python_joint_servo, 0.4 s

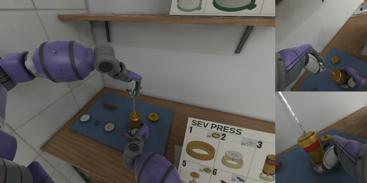R joints 50 -11 -88 65 -29 -60 154, 439 272 27, 39 73 -56, 88 -47 0, 40, tips 15 10 125, 15 85 125, 7 45 62, -10 43 55. L joints 112 79 -97 123 69 -59 40, 445 280 256, 2 -1 -100, -98 19 -2, 0, tips 15 -36 124, 24 -56 126, 6 -48 125, -10 -43 55. Torso joints 513. Base. Camera 107 47 574, 68 43 -59, 54 -84 0
right.servo_j([0.871, -0.197, -1.545, 1.142, -0.498, -1.046, 2.687])
right.gripper.move(0.040)
right.move_thumb(0.015, 0.010, 0.125)
right.move_index(0.015, 0.085, 0.125)
right.move_middle(0.007, 0.045, 0.062)
right.move_ring(-0.010, 0.043, 0.055)
left.servo_j([1.958, 1.382, -1.697, 2.148, 1.204, -1.027, 0.691])
left.gripper.move(0.000)
left.move_thumb(0.015, -0.036, 0.124)
left.move_index(0.024, -0.056, 0.126)
left.move_middle(0.006, -0.048, 0.125)
left.move_ring(-0.010, -0.043, 0.055)
torso.move(0.513)
base.move(0.000, 0.000, 0.000)

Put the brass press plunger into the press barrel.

right.servo_j([0.870, -0.198, -1.546, 1.140, -0.499, -1.046, 2.688])
right.gripper.move(0.024)
right.move_thumb(0.015, 0.037, 0.120)
right.move_index(0.017, 0.057, 0.121)
right.move_middle(0.007, 0.044, 0.063)
left.servo_j([1.960, 1.382, -1.775, 2.157, 1.141, -0.971, 0.730])
left.move_thumb(0.016, -0.047, 0.121)
left.move_index(0.022, -0.046, 0.122)
left.move_middle(0.006, -0.048, 0.124)
